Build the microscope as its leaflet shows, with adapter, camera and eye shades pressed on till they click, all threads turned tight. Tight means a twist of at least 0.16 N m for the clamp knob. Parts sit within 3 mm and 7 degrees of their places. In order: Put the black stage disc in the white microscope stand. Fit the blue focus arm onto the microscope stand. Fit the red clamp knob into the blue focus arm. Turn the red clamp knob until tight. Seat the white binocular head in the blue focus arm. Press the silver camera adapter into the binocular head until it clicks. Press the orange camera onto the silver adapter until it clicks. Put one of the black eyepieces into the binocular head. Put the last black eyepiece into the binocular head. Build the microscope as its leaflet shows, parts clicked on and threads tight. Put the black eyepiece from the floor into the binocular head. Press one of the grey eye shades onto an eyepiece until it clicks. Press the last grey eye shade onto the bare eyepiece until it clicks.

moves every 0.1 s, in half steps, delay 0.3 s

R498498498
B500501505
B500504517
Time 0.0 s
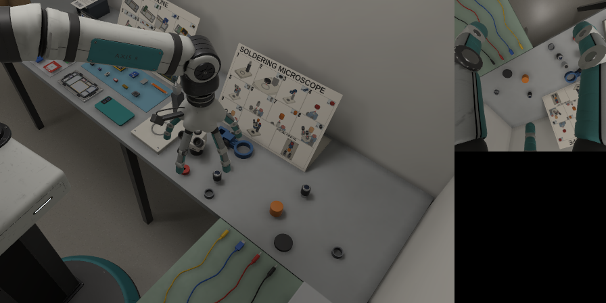C552 R487688402500600500555500584158t500410647i585472647m553573647r447573647l415472647e396592369

B501509532
R496498504 B501513547
B501515558
B500517566
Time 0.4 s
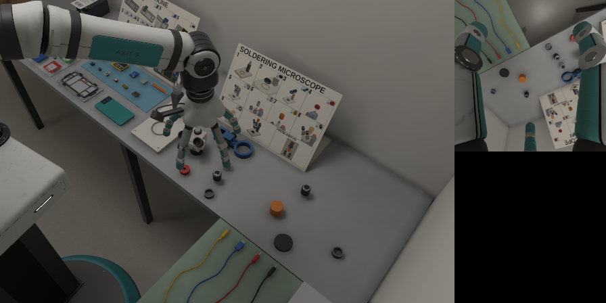C552 R486688407500600500552500586158t500410647i585472647m553573647r447573647l415472647e396592371

B500518569
B500517567
B501515561
B501513551
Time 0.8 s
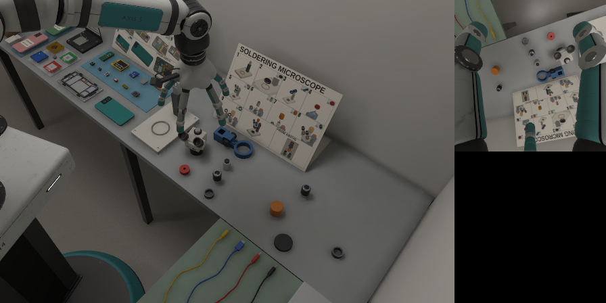C552 R481688435500600500538500593158t500410647i585472647m553573647r447573647l415472647e398592385

B500509538
B500505522
B501502510
B503500512
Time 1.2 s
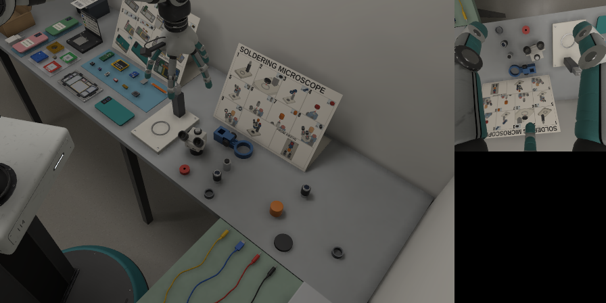C552 R468688467500600500519500598158t500410647i585472647m553573647r447573647l415472647e396592401

B507500526
B511500543
B514501555
B516501563
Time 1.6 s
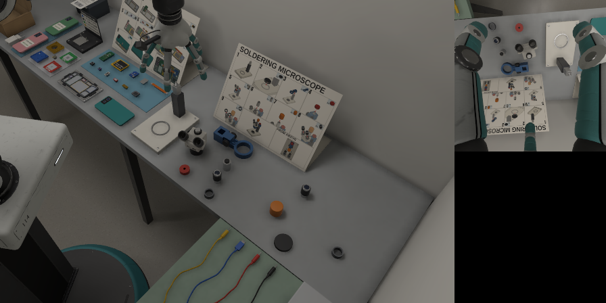C552 R464687473500600500514500599158t500410647i585472647m553573647r447573647l415472647e396591404

B517501568
B517501569
B516501565
B514501557
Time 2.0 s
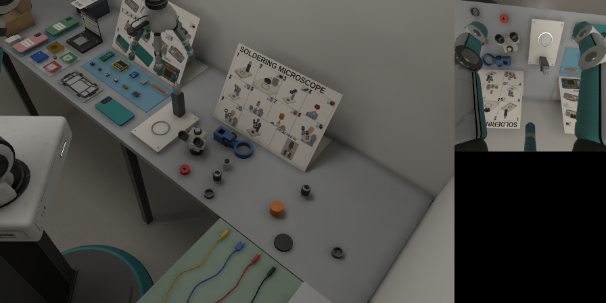C552 R454688489500600500499500600158t500410647i585472647m553573647r447573647l415472647e397592411

B511501546
B508501532
B504500516
hold
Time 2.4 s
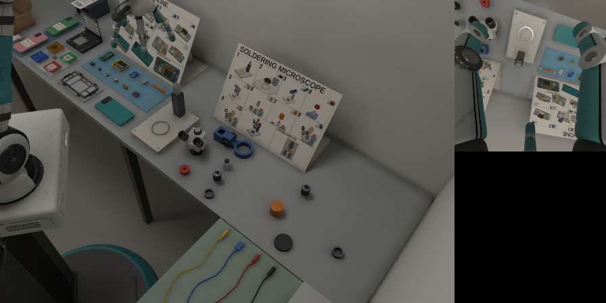C552 R436688508500600500478500598158t500410647i585472647m553573647r447573647l415472647e396592419

hold
hold
hold
hold
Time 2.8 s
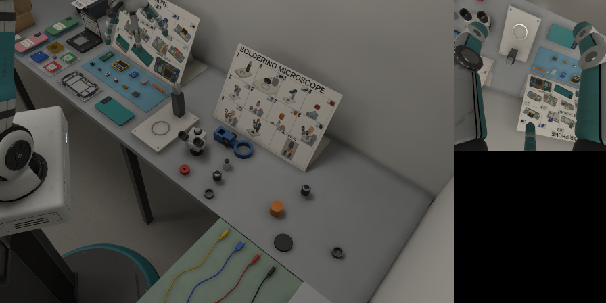C552 R431688511500600500474500596158t500410647i585472647m553573647r447573647l415472647e395592422

R500502496
R498512496e500516502
R498526498e500532502
R498536498e500542502
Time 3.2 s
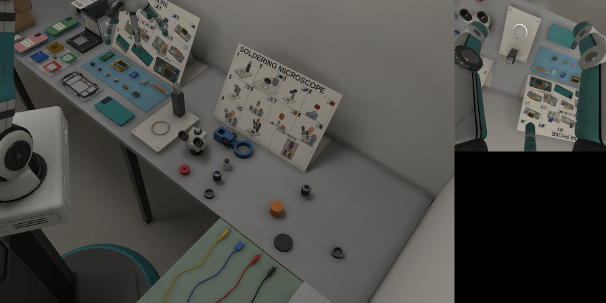C552 R431688511500600500474500596158t500410647i585472647m553573647r447573647l415472647e395592422

R500546498e500544504
R500550496e502544506
R500542496e500542504
R498536496e500542502
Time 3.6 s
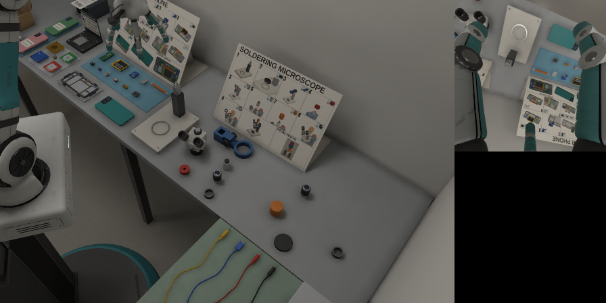C552 R431695511500600500474500596158t500410647i585472647m553573647r447573647l415472647e395597422

R498538496e500542502
R498538498e500542504
R500538498e500542504
R500538498e500542502
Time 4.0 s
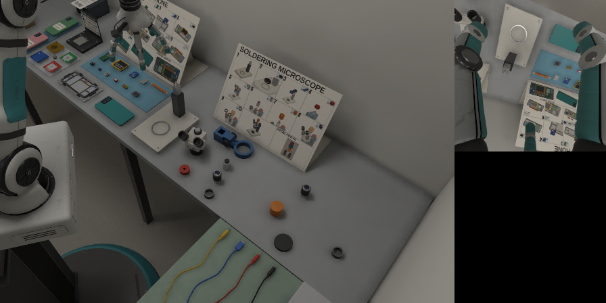C552 R431704511500600500474500596158t500410647i585472647m553573647r447573647l415472647e395606422

R500538496e500542502
R498538496e500542502
R498538496e500542502
R498536498e500542502
